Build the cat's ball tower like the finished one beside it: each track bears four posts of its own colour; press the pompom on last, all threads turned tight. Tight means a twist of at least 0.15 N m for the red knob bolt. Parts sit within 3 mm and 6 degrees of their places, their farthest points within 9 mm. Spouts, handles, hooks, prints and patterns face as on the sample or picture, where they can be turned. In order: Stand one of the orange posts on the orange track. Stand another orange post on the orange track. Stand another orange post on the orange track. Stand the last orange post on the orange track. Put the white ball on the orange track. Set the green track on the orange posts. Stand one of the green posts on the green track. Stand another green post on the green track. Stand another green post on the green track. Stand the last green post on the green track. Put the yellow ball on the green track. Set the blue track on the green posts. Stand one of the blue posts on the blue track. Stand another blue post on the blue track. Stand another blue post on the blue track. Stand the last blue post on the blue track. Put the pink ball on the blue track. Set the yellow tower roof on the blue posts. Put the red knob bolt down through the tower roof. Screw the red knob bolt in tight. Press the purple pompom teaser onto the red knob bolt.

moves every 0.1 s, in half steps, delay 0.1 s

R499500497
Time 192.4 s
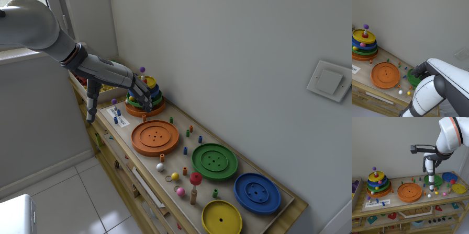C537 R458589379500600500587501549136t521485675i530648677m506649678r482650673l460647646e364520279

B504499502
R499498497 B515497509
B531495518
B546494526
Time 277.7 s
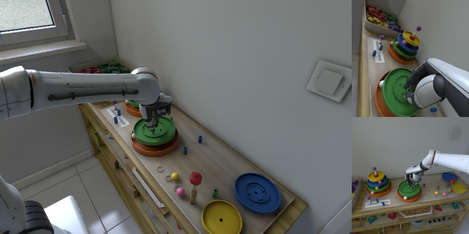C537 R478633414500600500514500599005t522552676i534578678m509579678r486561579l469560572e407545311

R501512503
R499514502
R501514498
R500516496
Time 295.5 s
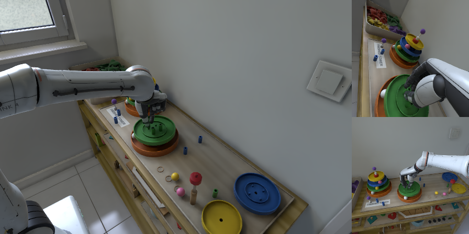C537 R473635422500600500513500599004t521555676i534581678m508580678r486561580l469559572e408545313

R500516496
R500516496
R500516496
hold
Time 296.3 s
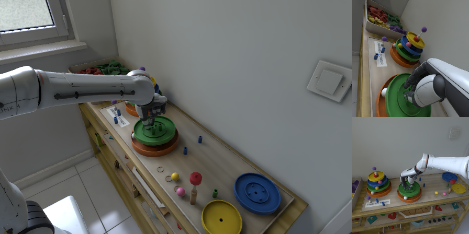C537 R473638422500600501513499599005t521554677i534580678m508580677r486561580l469559572e409545313

R498494504i500502500
R499474502t500499499i500502500m500502500
R503450495500502500500t500499499i500503500m500503500
R520436475500514500500t500495499i500505500m500506500r500499502l500499502
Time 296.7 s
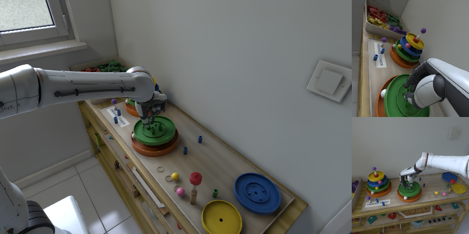C537 R473634422500600500513500599009t521552676i534582678m508582677r486561580l469559572e409545313

R538438455500526500500t500494500r500500505
R554456438500534500500r500499506l500499506
R562470427500538500500t501498501r500499506l501499504
R563482425499538502500m501500500r500500505l501498507
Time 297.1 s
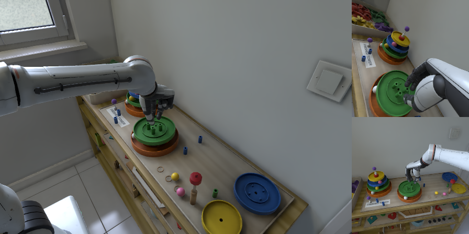C537 R484622410500600501536499593020t521546676i534587678m508587678r486560586l469557577e402545306

R565484426498538499500r500497505l501499506
R568486423498538499500r500497505l501499505
R566486424498536499500r500498504
R567486422496538498500
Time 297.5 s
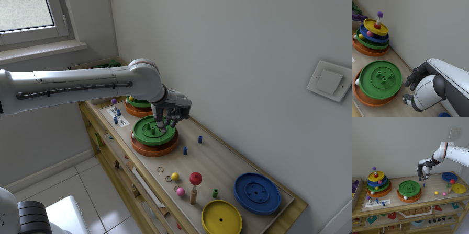C537 R496620396499600502558499581020t521545677i534587678m509587678r486557592l470556584e399545304

R566486424496538498500l500500501
R566486424498538499500
R566486424498538499500
R566486424496538498500
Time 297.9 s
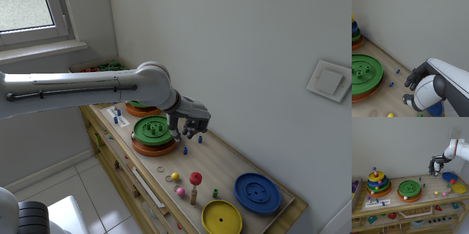C537 R512616378499600502581500559020t521545677i534587678m509587678r486557594l469555585e397545305

R567486425496538498500
R568486423496538498500
R565494426496536498500
R561512428498538499500
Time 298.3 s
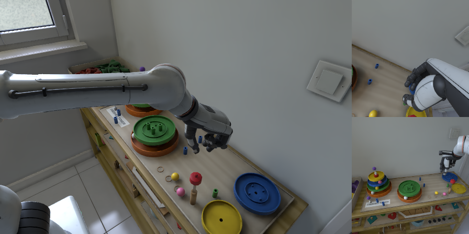C537 R526613362499600501594500534020t521545677i534587678m509587678r486557594l469555585e401545308

R555536436498538499500
R539564457496538498500
R520588479496536498500
R506600492496526498500
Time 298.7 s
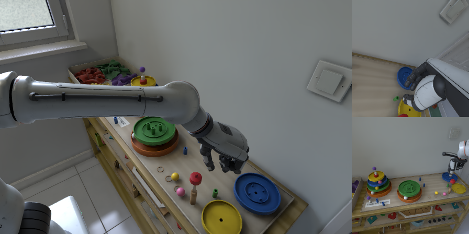C537 R535626352499600501600501506020t521545677i534587678m509587678r486557594l469555585e406545310

R501598498498516499500
R500582500
R497562501
R497532501
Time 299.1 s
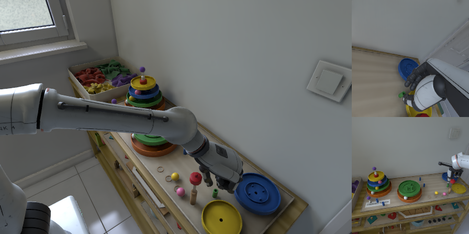C537 R535643351499600500600501499020t521545677i534587678m509587678r486557594l469555585e411545312

hold
hold
hold
R501516498
R504530497
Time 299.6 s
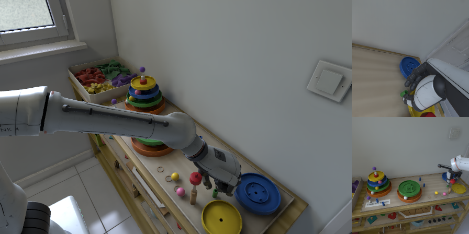C537 R535645352500600500600500499020t521545677i534587678m509587678r486557594l469555585e412545312

R502534496
R501526498
R498516499
hold
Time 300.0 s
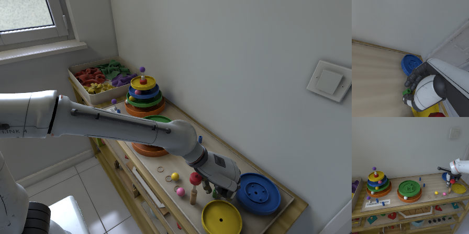C537 R536651351499600500600501499020t521545677i534587678m509587678r486557594l469555585e414545313

hold
hold
Rt500506500i499495500m500496500
hold
Rt500506500i500494500m500495500
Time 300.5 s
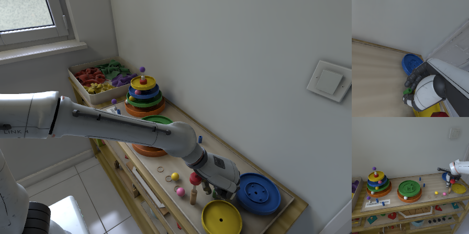C537 R536652351500600500600500499014t521549677i534584678m509585678r486557594l469555585e414545313

Rt500505500i500495500m500495500
Rt500500499i500495500m500501500
Ri500494500m500501500
Rt500506498i500498499m499497499
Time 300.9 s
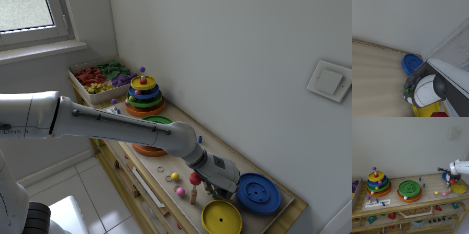C537 R536652351500600500600500499008t522551677i534579679m509583678r486557594l469555585e414545313

Rt501512497i499497498m499493498r500501497l501501497
Rt501513497i499497498r500500496l501501496
Rt501513497i498494498m500493497r500500496
Rt500512497r500500496l501501496
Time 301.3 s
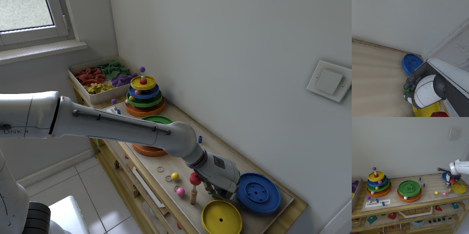C537 R536652351500600500600500499005t522554676i534577678m509582678r486557590l470556582e414545313

Rm500492497r500500496
Ri499495498r500501496l501501497
Rr500501496l500501497
hold
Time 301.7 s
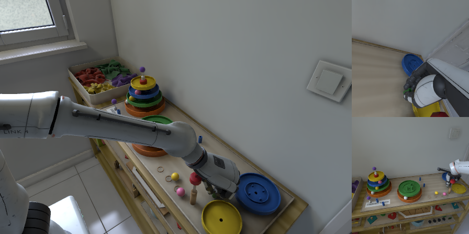C537 R536652351500600500600500499005t522554677i533577678m509582678r486558586l470558577e414545313

Rr499501496l500501497
hold
R500500500r499501497l500501497
hold
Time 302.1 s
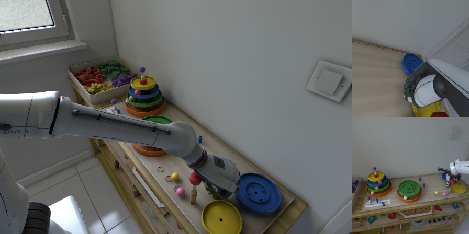C537 R536652351500600500600500499005t522554677i534577678m509582678r486559581l469559574e414545313

Rr500502498
hold
hold
R498476499
R498448499
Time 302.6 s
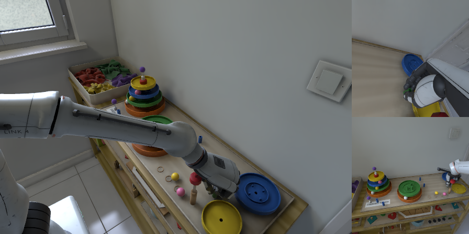C537 R536652351499600500600501499005t522554677i534577678m509582678r486560579l469560572e414545313

R500418500t499513495
R496406503500496500500t499514495m499491496
R489404512500484500500t500516495i499494498
R479412527500470500500t500517495m500489495
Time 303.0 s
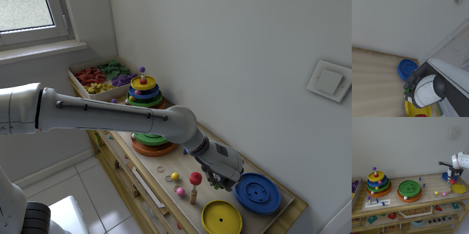C537 R535634352500600500600500502004t521554676i534577678m508582679r486560579l469560572e407545310

R463436548500464500500m500489495
R452460565500462500500
R446480575502462501500t500517494
R442492578501460503500
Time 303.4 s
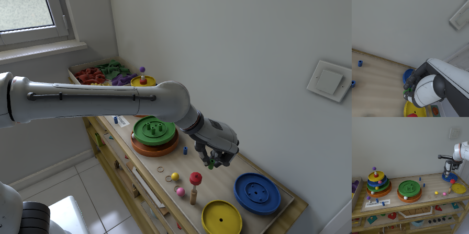C537 R527622363501600499596499528004t522555677i534576678m509582679r486560579l469560572e402545308

R442498578501460503500
R442498578502462501500
R442498578502462501500
R442500578504462502500
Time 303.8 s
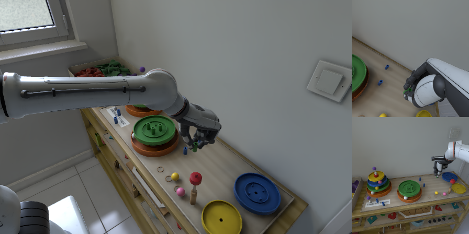C537 R517621378501600499586500551003t522555677i534577678m509582679r486560579l469560572e401545307

R442500578504460502500
R442500578502460501500
R441498580501462503500
R440498579503462504500
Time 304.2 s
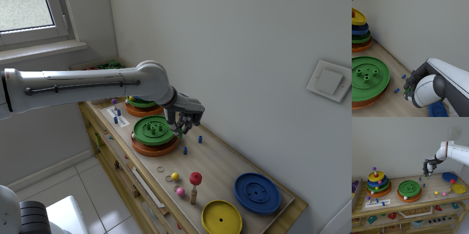C537 R503620397501600499565500576003t522555677i534577678m509582679r486560579l469560572e403545307

R443498576504462502500
R442500578504460502500
R442502578504462502500
R444510574503462504500
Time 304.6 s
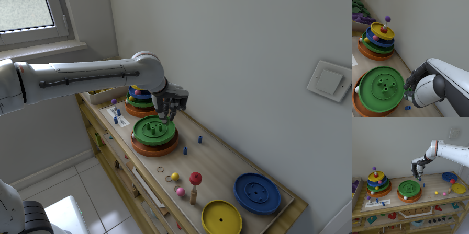C537 R490620414501600499540500592003t522555677i534577678m509582679r486560579l469560572e407545311

R451530567501462503500
R463550553502466501500
R477558531504478502500
R491552509
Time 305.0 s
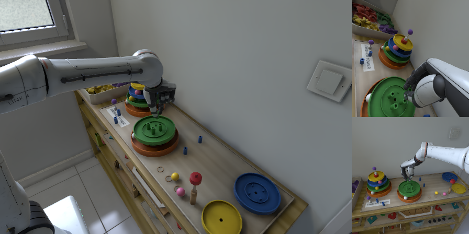C537 R481627427501600499515501599003t522555677i534577678m509582679r486560579l469560572e413545318

R498534499502498501500
hold
R501500498502500501500
hold
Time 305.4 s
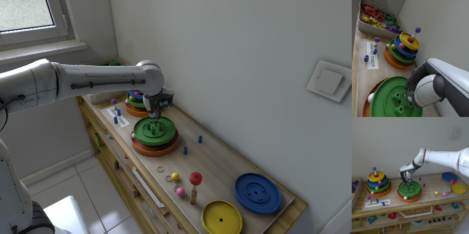C537 R480633428500600499513500599003t522555677i534577678m509582679r486560579l469560572e414546319

Rt499516494i498495498m499488494
R499500497
R499504497
R496510498
